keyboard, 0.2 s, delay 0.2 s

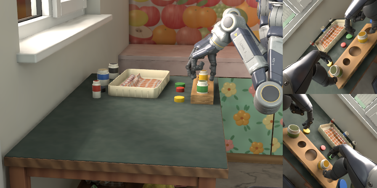R 259 401 1922, 0 100 1, -99 0 -12, 50, tips 15 14 125, 24 79 126, 6 79 125, -10 41 66, -21 39 59. L 231 400 1734, 0 100 0, 89 0 -46, 54, tips 15 -12 125, 24 -81 126, 6 -81 125, -10 -40 66, -21 -39 60. Base. Camera 1278, 0 26 97, 100 0 0

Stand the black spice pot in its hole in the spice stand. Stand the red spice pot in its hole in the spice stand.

R> a1 r4 w1 L> a1 r4
